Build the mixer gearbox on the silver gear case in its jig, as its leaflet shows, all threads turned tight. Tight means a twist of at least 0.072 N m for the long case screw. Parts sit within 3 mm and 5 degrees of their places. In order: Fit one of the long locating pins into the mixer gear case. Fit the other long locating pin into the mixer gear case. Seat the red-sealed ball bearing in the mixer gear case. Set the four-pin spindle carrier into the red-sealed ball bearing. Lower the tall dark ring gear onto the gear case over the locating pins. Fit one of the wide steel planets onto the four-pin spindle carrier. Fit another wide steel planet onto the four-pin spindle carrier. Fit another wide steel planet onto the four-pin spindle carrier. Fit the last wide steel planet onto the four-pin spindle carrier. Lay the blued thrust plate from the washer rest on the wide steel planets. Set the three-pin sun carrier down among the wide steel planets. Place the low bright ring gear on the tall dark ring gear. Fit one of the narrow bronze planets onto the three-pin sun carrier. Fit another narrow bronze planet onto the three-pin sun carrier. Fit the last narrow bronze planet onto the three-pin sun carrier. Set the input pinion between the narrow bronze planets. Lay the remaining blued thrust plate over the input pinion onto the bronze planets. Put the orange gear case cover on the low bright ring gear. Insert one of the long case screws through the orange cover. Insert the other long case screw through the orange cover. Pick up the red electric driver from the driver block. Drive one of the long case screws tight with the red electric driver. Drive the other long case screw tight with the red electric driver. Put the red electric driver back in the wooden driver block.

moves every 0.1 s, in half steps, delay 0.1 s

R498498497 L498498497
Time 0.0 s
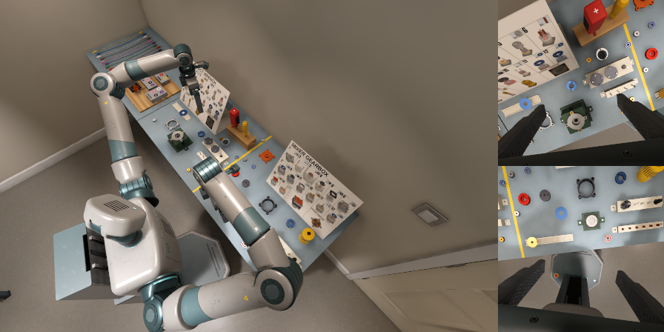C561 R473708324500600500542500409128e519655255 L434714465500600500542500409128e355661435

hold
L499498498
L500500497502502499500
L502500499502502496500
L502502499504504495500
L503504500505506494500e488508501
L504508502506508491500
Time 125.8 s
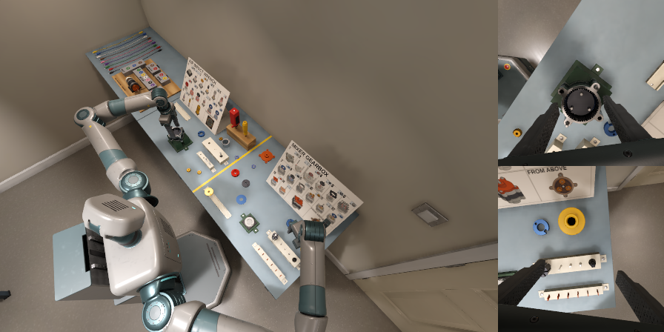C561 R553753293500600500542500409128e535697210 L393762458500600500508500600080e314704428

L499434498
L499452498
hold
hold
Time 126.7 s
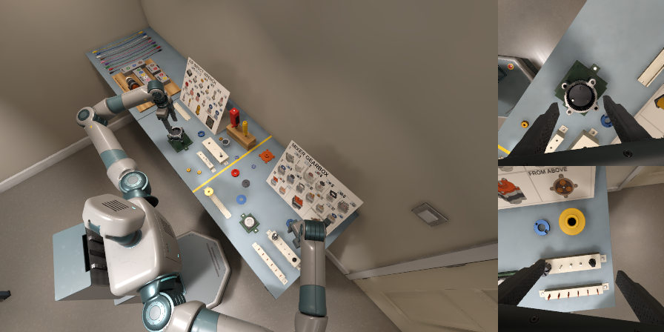C561 R553753293500600500542500409128e535697210 L393753458500600500508500600080e315704429

B504470491
B505456487
B506447485
R501500492 B506442484
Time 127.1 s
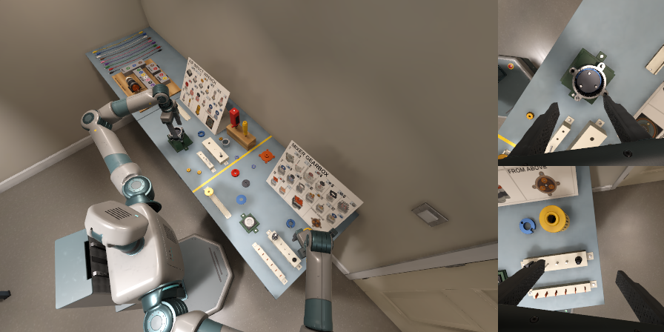C561 R561753276500600500539500408128e541697190 L406753446500600500511500599080e329704417

B506444484
B506450485
L495500504500500500500 B505461488
B503475492
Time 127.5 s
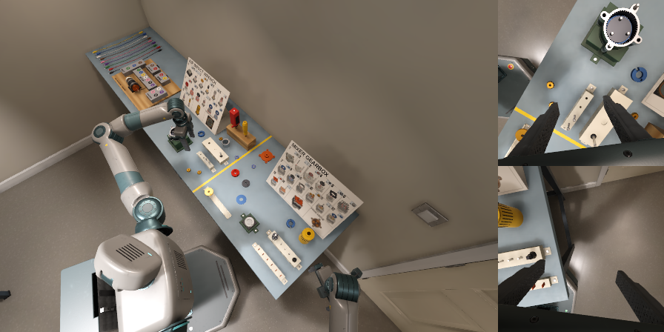C561 R571753250500600501535501406128e547697170 L423753426500600500515500599080e343704404

L495502504
hold
hold
hold
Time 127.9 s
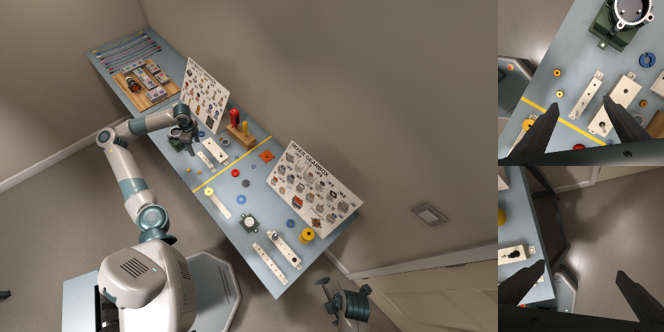C561 R574753243500600500534500406128e549697163 L428753421500600500517500599080e348704399

L503494493
hold
hold
hold
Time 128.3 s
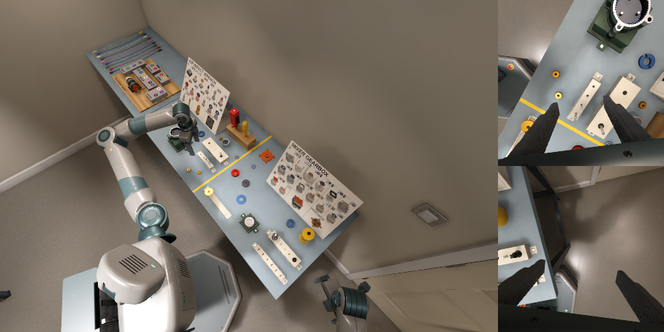C561 R574753243500600500534500406128e548697162 L428753421500600500517500599080e348704399

hold
hold
hold
hold
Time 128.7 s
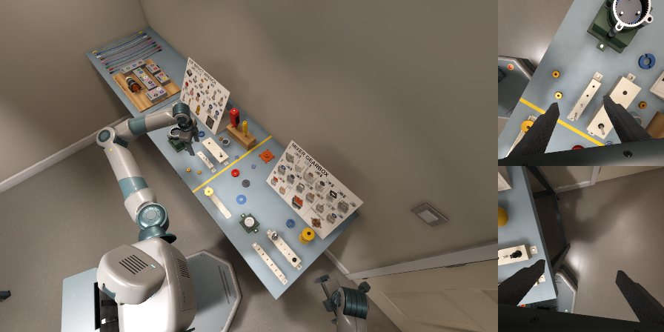C561 R574753243500600500534500406128e549697162 L428753421500600500517500599080e348704399

L490498490500500500460
L482504481500500500460
L468528469500500500468
L458556459
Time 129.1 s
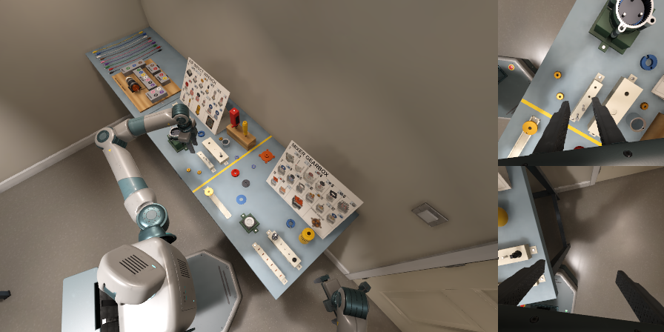C561 R574753243500600500534500406128e549697162 L426754419500600500517500599038e345704397

L451584452
L445600448e443498452
L447610450
L451610452
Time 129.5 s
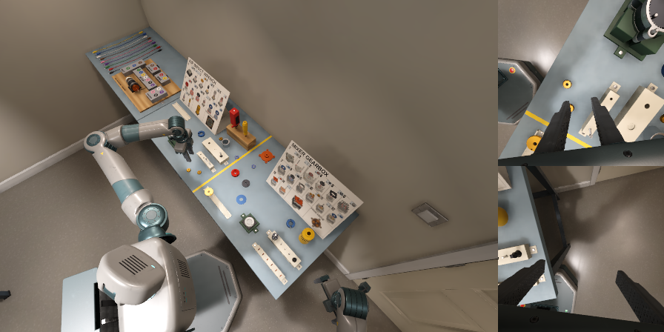C561 R574753243500600500534500406128e549697162 L419767413500600500517500599038e338702391

L461596459
L471576469
L483546480500502500500
hold
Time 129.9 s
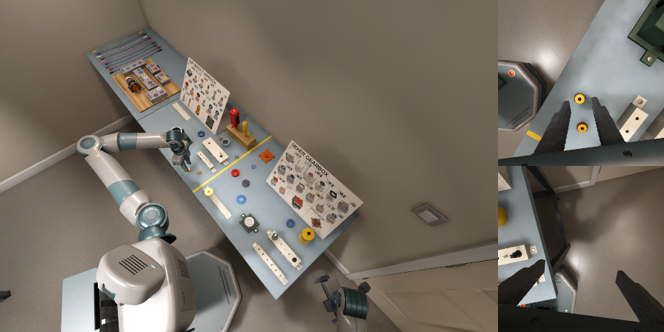C561 R574753243500600500534500406128e549697162 L413784407500600500517500599038e332702385

L496506495
hold
hold
L499498498
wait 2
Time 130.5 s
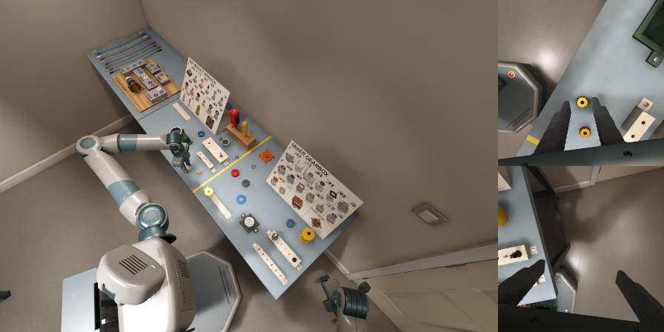C561 R574753243500600500534500406128e549697162 L412785406500600500518500598038e332702385

L500498500
hold
hold
L499498498
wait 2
L499502498500494500500
L499506498500488500500e500510503
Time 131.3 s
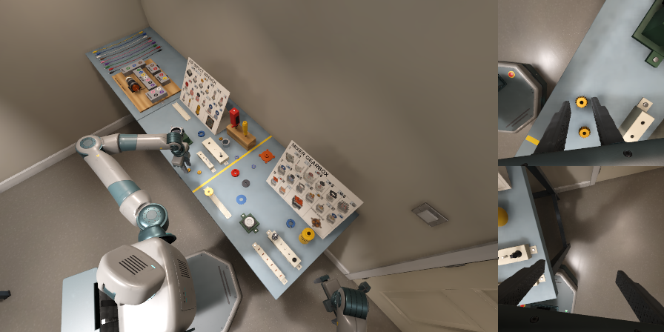C561 R574753243500600500534500406128e549697162 L412785407500600500517500599038e332702385

L499512498502480499500
L499516498502476499500
L499518498502480499500
L499516498500486500500
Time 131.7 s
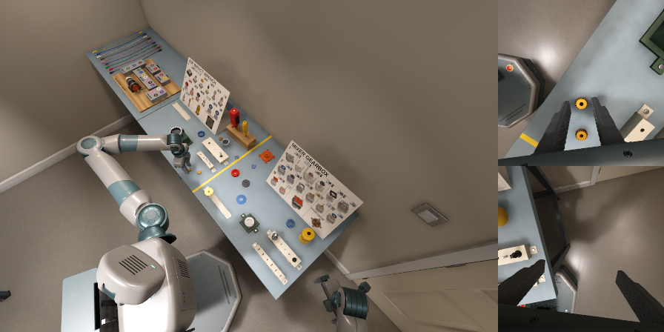C561 R574753243500600500534500406128e549697162 L412787407500600500506500600038e332703385

L500510500
hold
L499500498
hold
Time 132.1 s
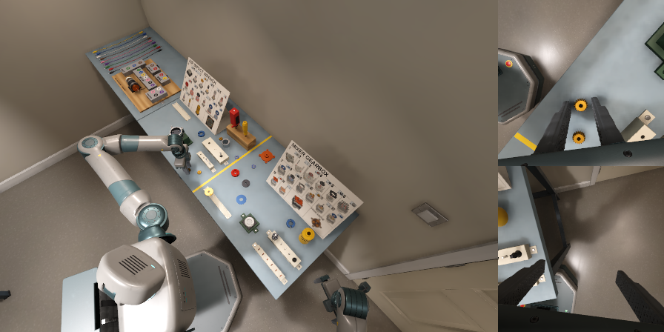C561 R574753243500600500534500406128e549697162 L413789407500600500503500600038e332703386

L498498497500500500494
hold
L499498498500500500494
hold
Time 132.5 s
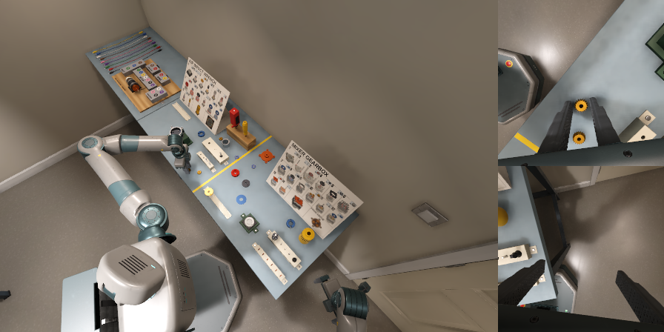C561 R574753243500600500534500406128e549697162 L412789407500600500503500600025e332703386

L499498498500500500494
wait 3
L499498498502500499494
hold
hold
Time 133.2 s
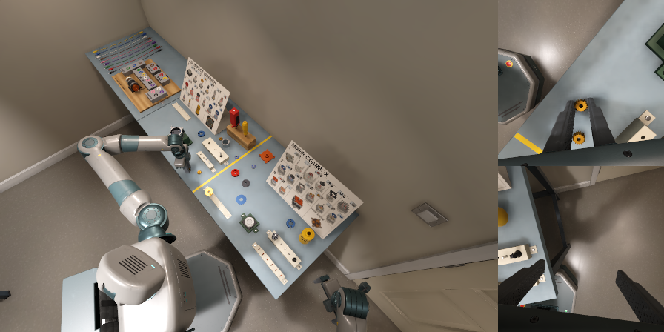C561 R574753243500600500534500406128e549697162 L412789407500600500503500600024e332703386

hold
L497476500500502500500
L496452505
L489422523500504500500
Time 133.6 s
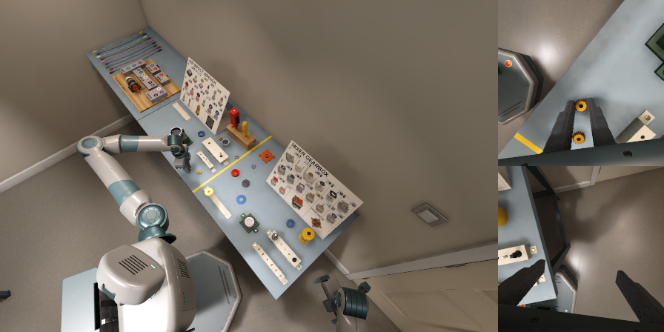C561 R574753243500600500534500406128e549697162 L412788407500600500503500600024e331703385

L483406542500506500500e490492490
L472402564500510500500e495496494
L465408582500512500500e499498498
L460420595500514500500e506496505
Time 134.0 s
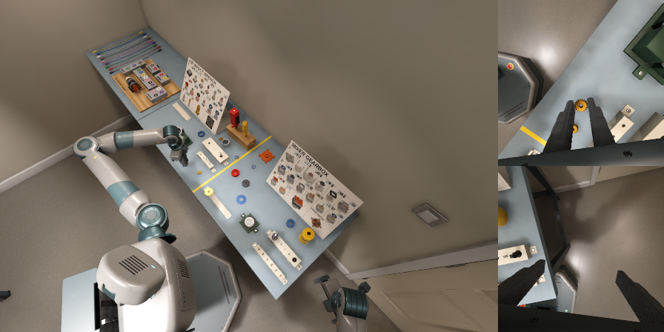C561 R574753243500600500534500406128e549697162 L410775413500600500506500600024e330702383

L457432605500516500500e510496510
L455438609501516502500e517496517
L453440610503516500500e524496522
L453444610503516500500e526500526
